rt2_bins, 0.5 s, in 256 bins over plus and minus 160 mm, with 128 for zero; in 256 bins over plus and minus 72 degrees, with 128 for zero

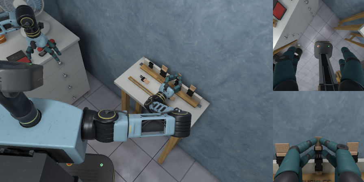R 473 -565 115, 77 -63 14, -63 -77 0, 3, tips 19 -10 129, 19 9 129, -19 16 131, -19 -17 131. L 443 117 268, 0 0 -100, 0 -100 0, 112, tips 19 66 131, 19 -66 131, -19 -66 131, -19 66 131. Base. Camera -208 -321 1043, 53 -2 -85, 5 -100 5

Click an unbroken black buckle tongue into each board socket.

0 126 130 118 128 128 128 255 128 128 128 128 128 128 128 128 128 128 128 128 128 128 128 128 128 128 0 128 128 128 128 128 128 128 128 128 128 128 128 128 128 128
